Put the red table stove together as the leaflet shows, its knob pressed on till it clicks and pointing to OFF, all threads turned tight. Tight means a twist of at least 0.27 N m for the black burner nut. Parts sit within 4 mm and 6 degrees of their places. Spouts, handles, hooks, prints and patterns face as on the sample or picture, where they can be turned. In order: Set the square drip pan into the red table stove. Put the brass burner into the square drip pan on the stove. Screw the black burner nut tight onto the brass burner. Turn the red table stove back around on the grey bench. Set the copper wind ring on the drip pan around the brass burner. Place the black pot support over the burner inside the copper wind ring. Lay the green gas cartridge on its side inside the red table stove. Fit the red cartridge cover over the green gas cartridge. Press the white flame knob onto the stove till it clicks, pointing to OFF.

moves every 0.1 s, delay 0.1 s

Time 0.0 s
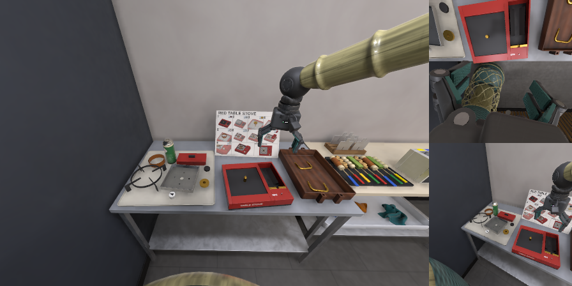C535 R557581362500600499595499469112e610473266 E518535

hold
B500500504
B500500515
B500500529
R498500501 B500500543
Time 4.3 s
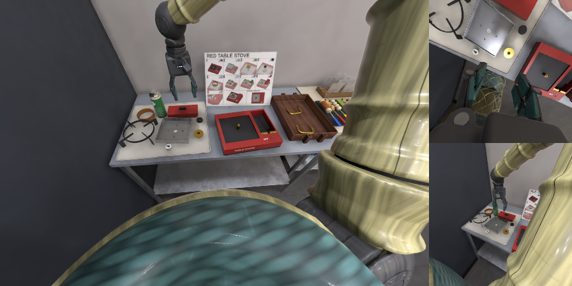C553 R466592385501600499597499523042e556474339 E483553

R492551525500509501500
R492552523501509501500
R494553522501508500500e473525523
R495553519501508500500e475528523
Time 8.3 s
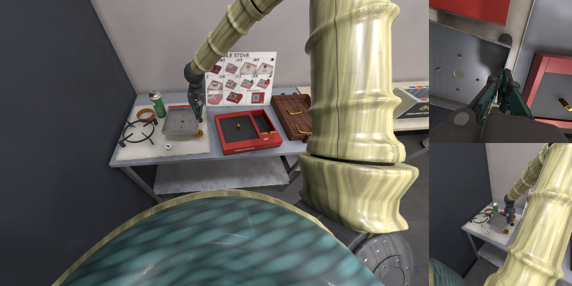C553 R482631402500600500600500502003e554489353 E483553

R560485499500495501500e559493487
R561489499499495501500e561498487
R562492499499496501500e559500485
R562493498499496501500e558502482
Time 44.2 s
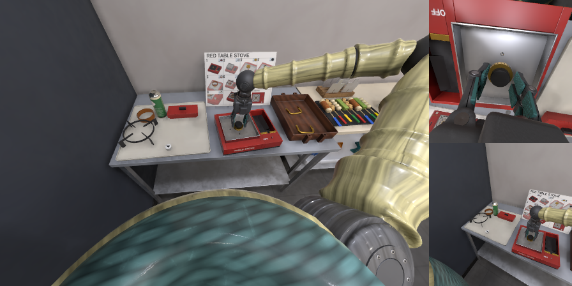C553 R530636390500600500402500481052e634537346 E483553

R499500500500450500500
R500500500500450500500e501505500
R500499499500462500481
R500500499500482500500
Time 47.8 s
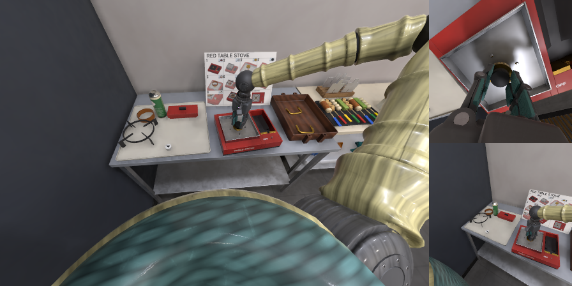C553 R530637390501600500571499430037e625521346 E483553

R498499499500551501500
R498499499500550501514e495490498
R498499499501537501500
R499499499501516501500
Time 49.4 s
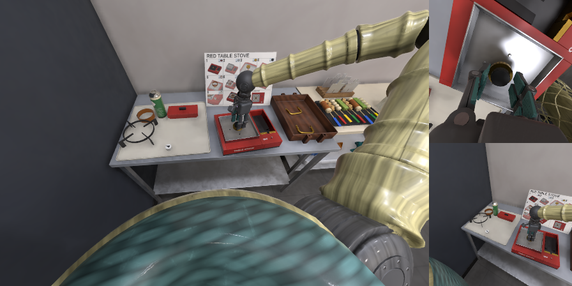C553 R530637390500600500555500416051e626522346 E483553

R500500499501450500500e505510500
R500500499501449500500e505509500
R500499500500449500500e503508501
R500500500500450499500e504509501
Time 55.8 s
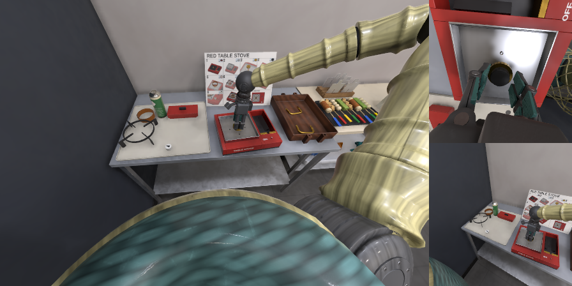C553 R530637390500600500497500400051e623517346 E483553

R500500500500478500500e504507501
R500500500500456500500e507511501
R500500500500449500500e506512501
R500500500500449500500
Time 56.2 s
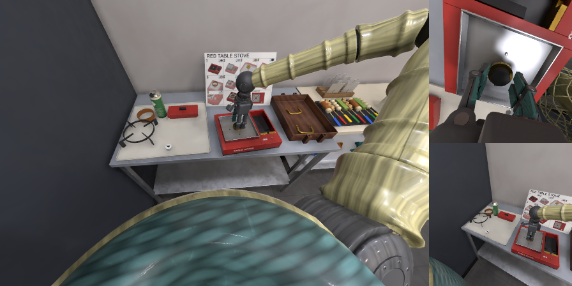C553 R530637390500600500539500408051e626521346 E483553

R499499500501449500500e506510500
R500499499501449500500e507511500
R500500500500449500500e505510501
R500500500500449500500e503509501
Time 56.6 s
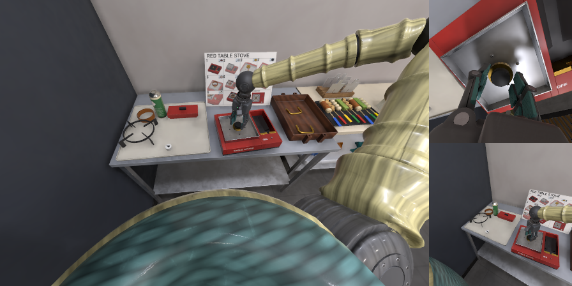C553 R530637390500600500592500462051e628525346 E483553

R500500500500449499500e504510501
R500500499501448500500
R499500500501448500500e504506500
R499499500500449500500
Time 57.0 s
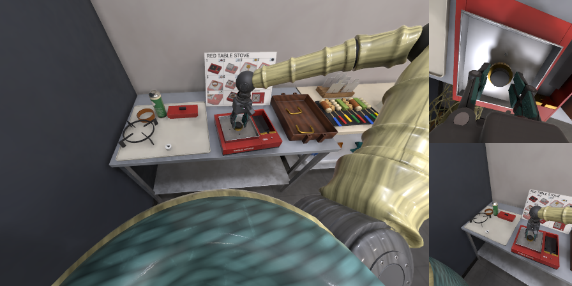C553 R530637390500600500592500539051e630529346 E483553

R500500500500449499500e502507501
R500500500501449500500
R500499500500449500500e505506499
R500499500500449500500
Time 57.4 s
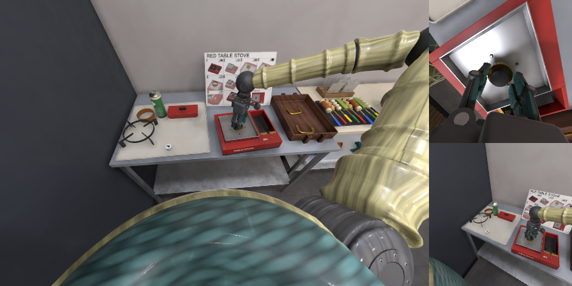C553 R530637390500600500538500592051e632531346 E483553

R499500499500448500500e503506500
R499500499500448500500
R500500500501449500500e503506500
R500500500501449500500
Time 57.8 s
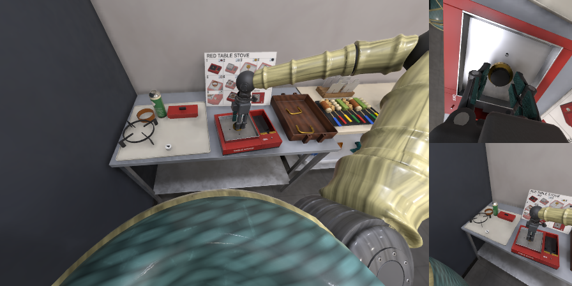C553 R530637390500600499461500592051e633534346 E483553

R500500500500449499500e503505500
R499499500500449499500
R500500500500449500500e502506500
R500500500500448500500
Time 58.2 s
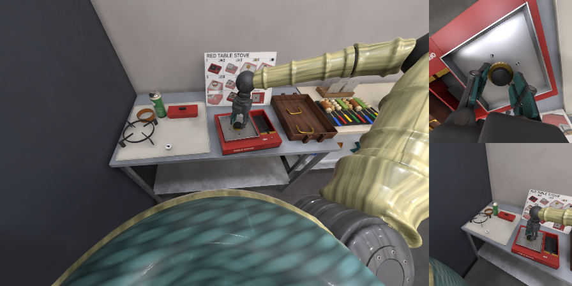C553 R530637390500600500408501538051e633536346 E483553

R500500500500448500500e503506500
R499499500501449500500
R500499499500449500500e503505499
R500499499500449500500
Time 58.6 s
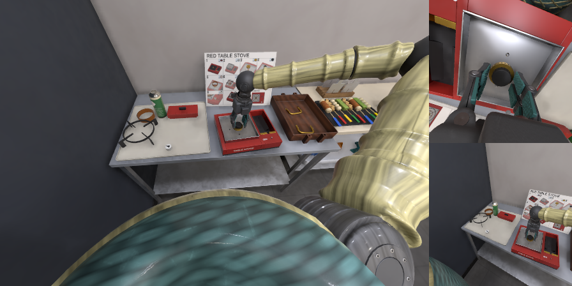C553 R530637391500600500412500452051e634538346 E483553

R500500500500459500485
R499500500500479500500
hold
hold
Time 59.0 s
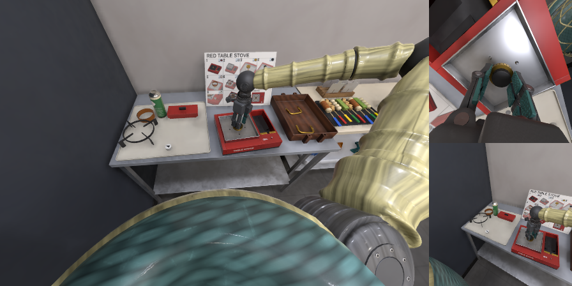C553 R530637391500600500436500423038e635538346 E483553

R500500500500509500500e501502500
R500500500500529500500
R500500500500545500500e499498500
R500500500500550500500
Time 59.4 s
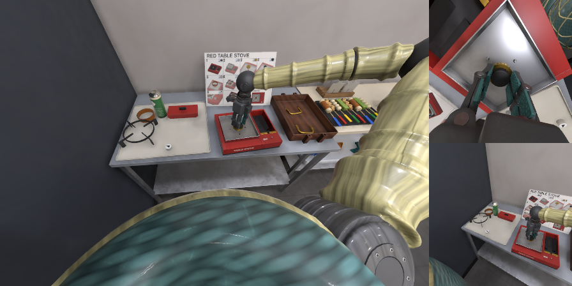C553 R530637391500600500417500444038e634538346 E483553

R499499499500551500500e499497500
R499499500500552500497
R499499499500552500500e497497501
R499499499500551500500
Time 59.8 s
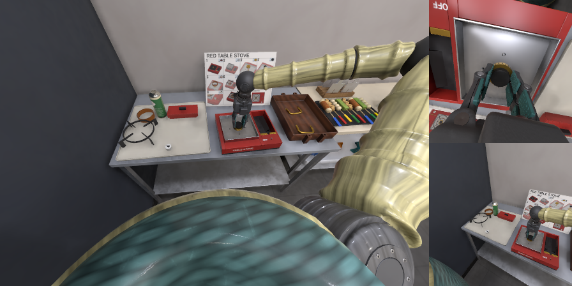C553 R530637390500600500401500516038e634536346 E483553

R499499499499551500500
R499499500500551500500e498495500
R499499500500551500500
R499499499500551501500e499495499
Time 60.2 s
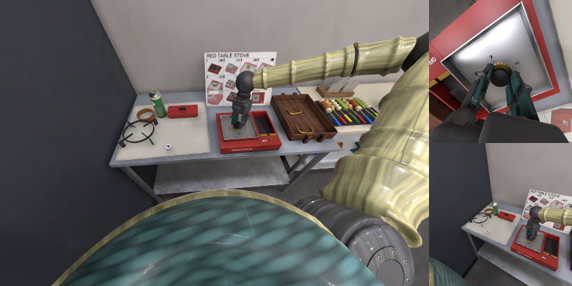C553 R530637390500600500439500579038e632534346 E483553

R499499500500551500500
R499499500500551500500e498496500
R499499499500551500500
R500499499500552500500e498495500
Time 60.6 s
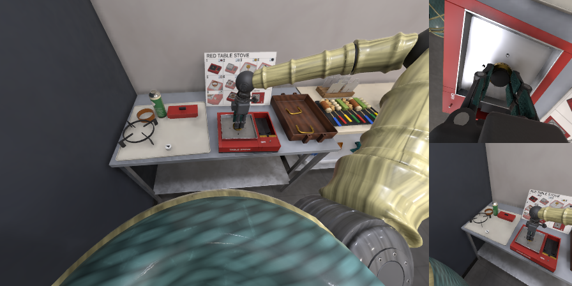C553 R530637390500600500509500600038e632531346 E483553

R499499500500552500500
R499499500500552500500e497494500
R499499499500551500500
R499499499500551501500
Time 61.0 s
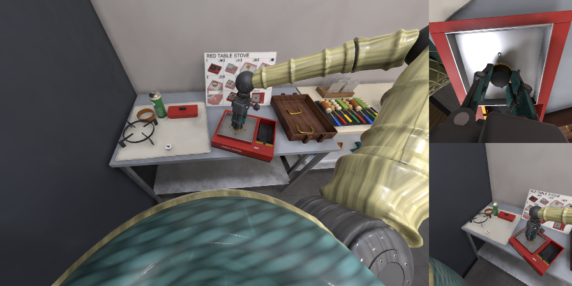C553 R530637390500600500576500565038e630529346 E483553

R499500499500551500500e483469499
R498499500500552500500e474457499
R498499500500553500500
R499499500500554500500e486481499
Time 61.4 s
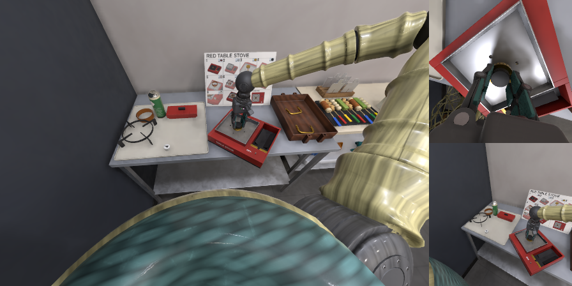C553 R530637390500600500600500494038e622516346 E483553

R501499500500554500500
R500499500500554500500e488485499
R498499499500553500500
R499499500500553500500e486483499
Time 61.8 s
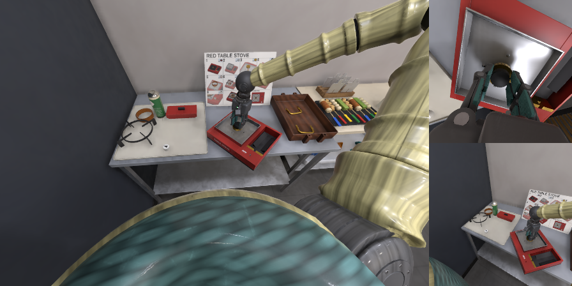C553 R529637390500600500566500424038e616508345 E483553

R499499500500547500490
R500499500500527500500e493492499
R500499500500509500500
hold
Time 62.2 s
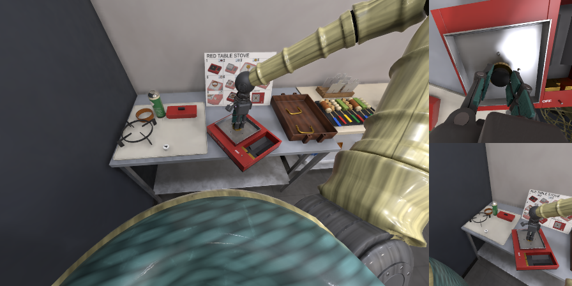C553 R530637390500600500519500402037e613505345 E483553

R500499500500503500500
R499499499500506500500
R499499499500509500500
R500499500500510500500
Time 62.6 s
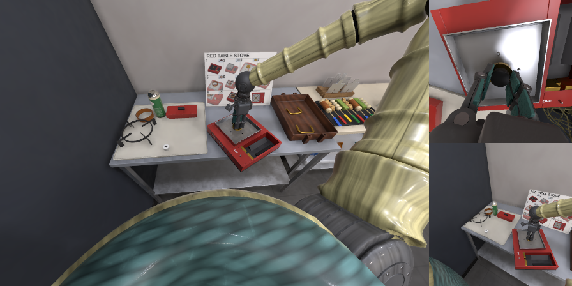C553 R529637390500600500514500401037e612504345 E483553

R500499500500509500500
hold
R499499499500502500500
hold
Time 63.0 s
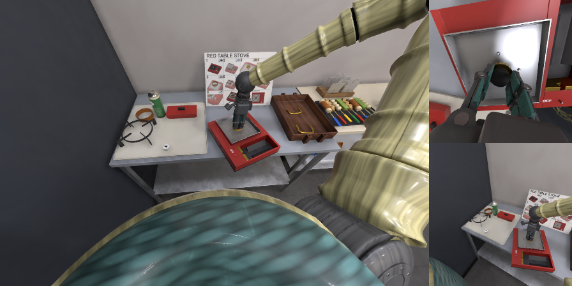C553 R529637390500600500505500400037e611503345 E483553

hold
hold
R499499500500501500515
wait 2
R500499499
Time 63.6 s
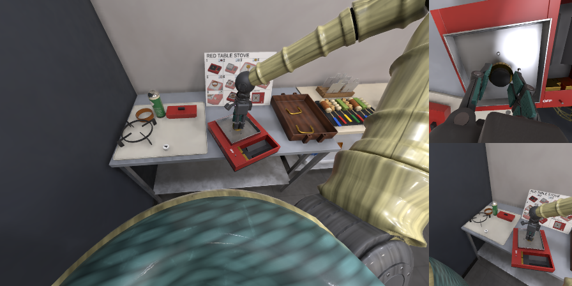C553 R529637390500600500504500400052e611503345 E483553

hold
hold
R500500500500478500500e510511501
R500500500500455500500e517519502
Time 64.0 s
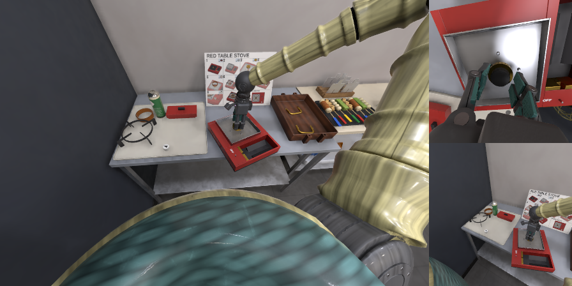C553 R530637390500600500518500402052e613504345 E483553

R501500500500448500500e517520502
R500500500500448500500e515517501
R499500499500448500500e513516501
R499499499501448500500e511515501
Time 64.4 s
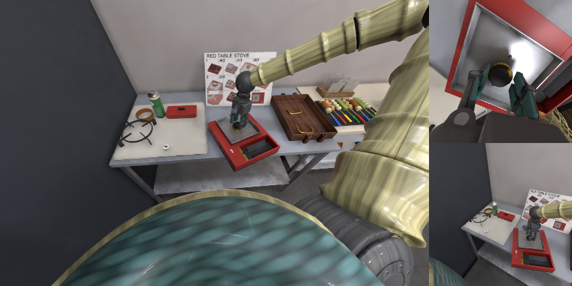C553 R529637390500600499577500436052e619512346 E483553

R500500500501449500500e510514501
R500501500500450499500e509513501
R499500500500450500500
R500499500500449500500e508511500
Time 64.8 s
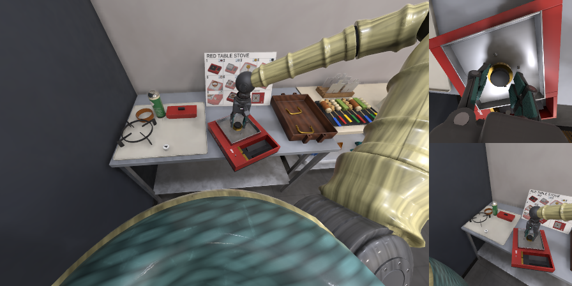C553 R529637390500600500600500508052e623518346 E483553

R500499499501455500483
R500500499500475500500
R499500500500493500500
hold
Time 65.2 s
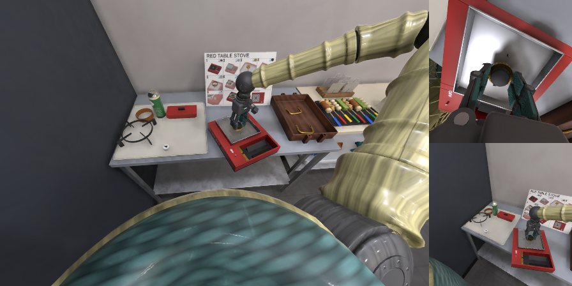C553 R529637390500600499583500556038e625520346 E483553

R499500500500507500500e494493500
R499500500500527500500e485478499
R499499500500545499500
R499499499500553499500e485479499
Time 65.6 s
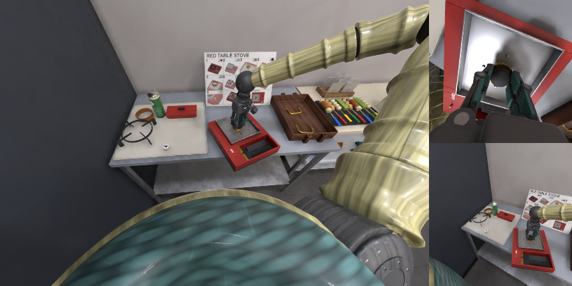C553 R529637390500600500594500533038e620513346 E483553

R500499500500554500500
R500499500500554500507e487483499
R499497500500553500500
R498497499500552500500e483481498
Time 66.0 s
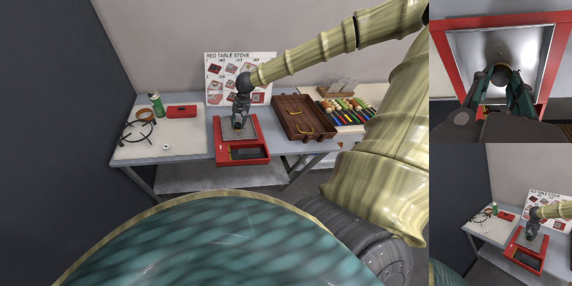C553 R529638390500600500584500446038e614506345 E483553

R499497499500552500500e482481497
R499497500500554500500e479479497
R499497501500554500490e476477497
R499498502501538500500
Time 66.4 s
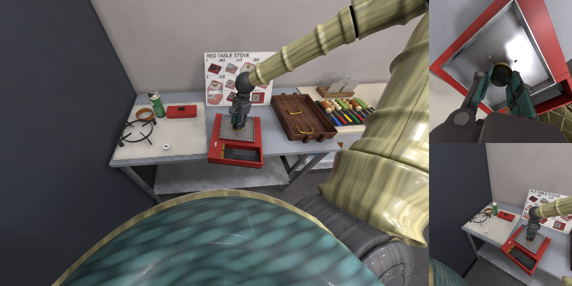C553 R529637390500600499531499405038e605497345 E483553

R499498501501516500500
hold
hold
R500498502501508500500
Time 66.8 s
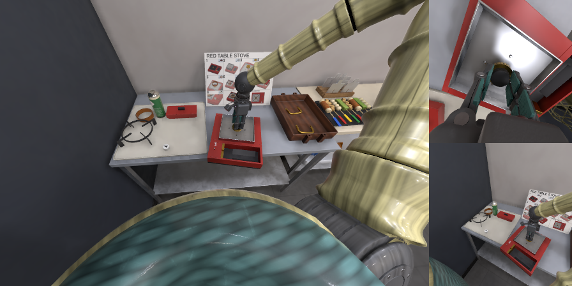C553 R529637389501600499511499401037e603496345 E483553

R499498502501511500500
R499498502502513501500e496495498
R499498502502513500500
R499497502502510500500
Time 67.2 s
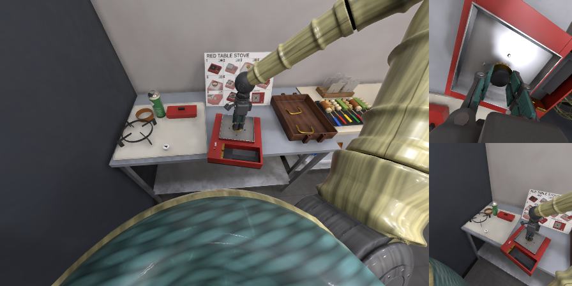C553 R529638389500600499499499400038e602495345 E483553

hold
hold
R499497502501503500514
hold
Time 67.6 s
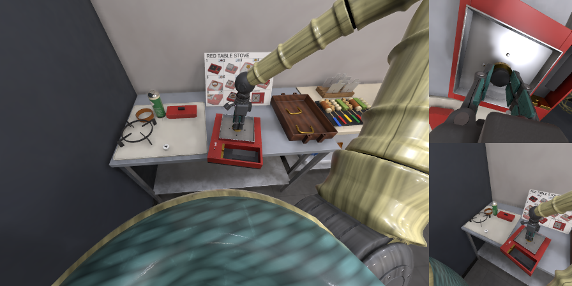C553 R529638389500600499496499400038e601495345 E483553

R499497502
hold
R500500500501501500500
hold
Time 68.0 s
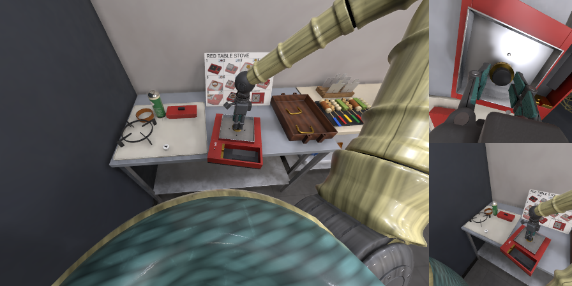C553 R529637390500600500494500400052e601494344 E483553

hold
R500493499
R499485498500499500500
R496481495500496500500e509496490
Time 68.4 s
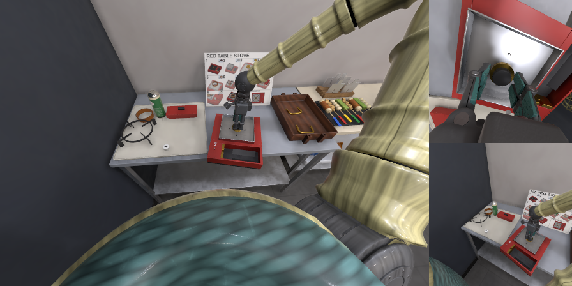C553 R529635390500600500494500400052e601492342 E483553

R492481490499491500540
R487486484498482500540
R481491478498473501540e506504501
R475497471497465501532e506511507
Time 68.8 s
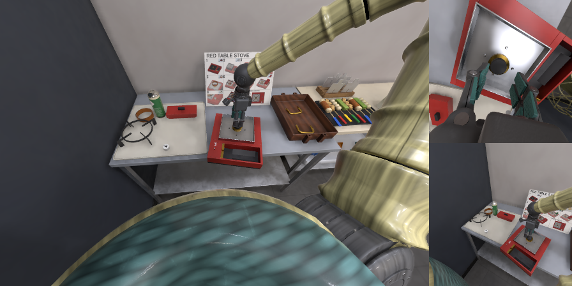C553 R525628384500600498514498401077e605492340 E483553

R472501466497459502500e502514511
R471507464497456503500e498515514
R470510463497455503500e494517518
R472513466497457504500e491519520
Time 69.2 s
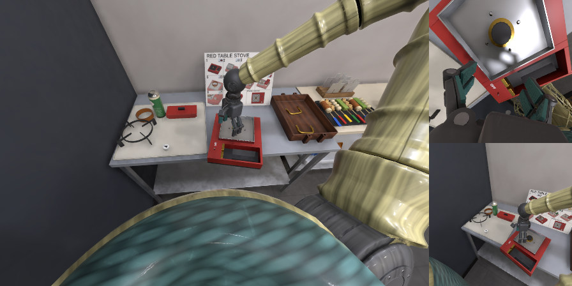C553 R513629369499600494570496429097e603498346 E483553

R474515470497460504500e489519521
R478517474497467504500
R483517480498476504500
R489516487499486503500
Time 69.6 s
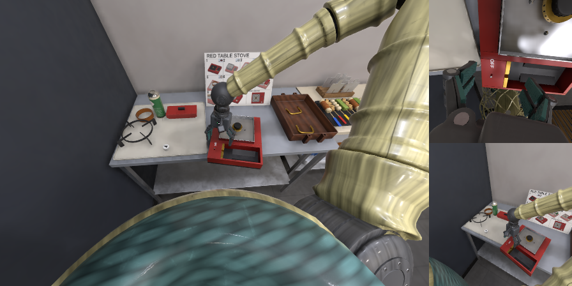C553 R502637356499599489598499481097e597505354 E483553

R494514493499494501500
R498508497
hold
hold
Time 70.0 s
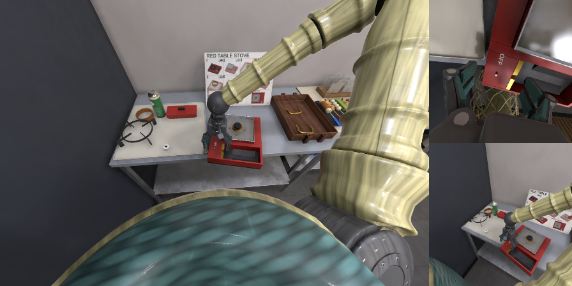C553 R500641354498599488599500486097e594506357 E483553

hold
R499506500e499505503
R499512499e496508506
R500518499e492508509
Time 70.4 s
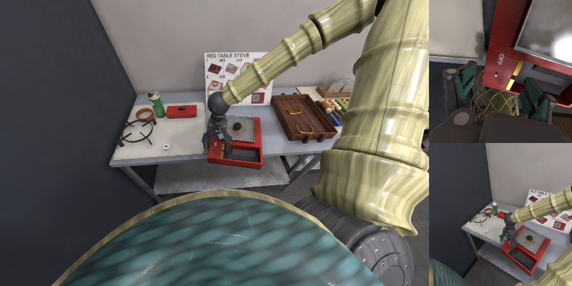C553 R500642354498599488599500486097e593508358 E483553

R500521499e490509510
R500518499e492508508
R500511500e495505505
R499504500e497502502
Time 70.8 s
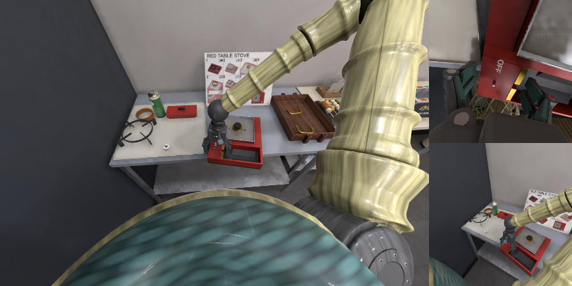C553 R501651354498599488599500486097e590511361 E483553

hold
R500500499
R500500500500500500470
R500500500
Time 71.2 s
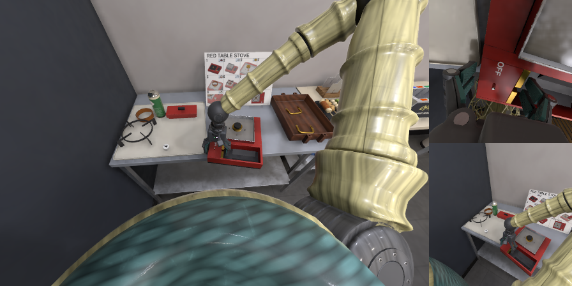C553 R500651354498599488599500486092e590511362 E483553

hold
hold
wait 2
R500497500499500500500
R500495501498500500500
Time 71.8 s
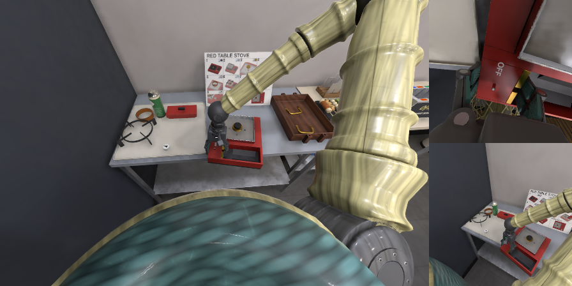C553 R500651354498599488599500486077e590511362 E483553

R501493502497499500500
R502493504497498501500
R507494504498495500500
R513497504500491500500
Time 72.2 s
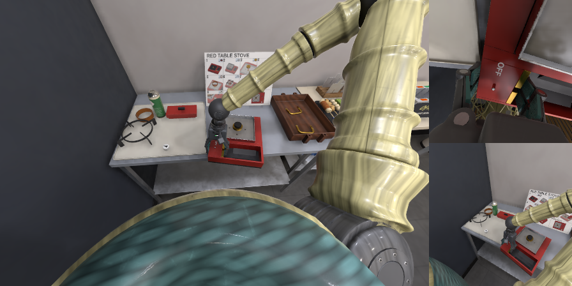C553 R501649355498599484599500488077e594513361 E483553

R520498501500486500500e521505494
R525497498500482500500e526506491
R530498497500480500500e530505488
R534498496501480500500e532505485
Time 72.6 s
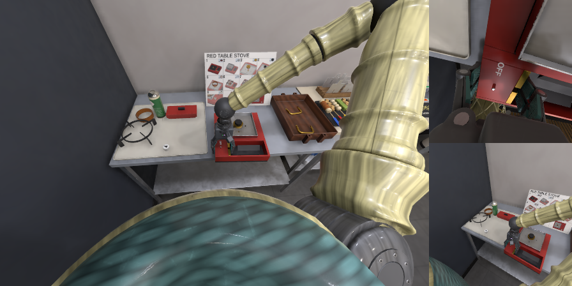C553 R511649355501599484599500511077e604515357 E483553

R535497496500480500500e534505483
R535497497500480500500e533505481
R535496498501480500500e532505479
R535496498501480499500e533506479
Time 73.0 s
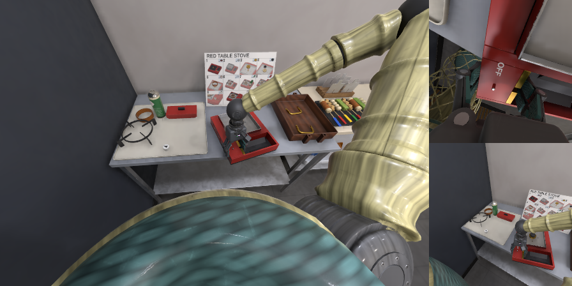C553 R527649353506599485591501542077e619518349 E483553

R535496501501479500500
R534497502501479500500
R534497504501480500500
R533497507501479500500e531510474
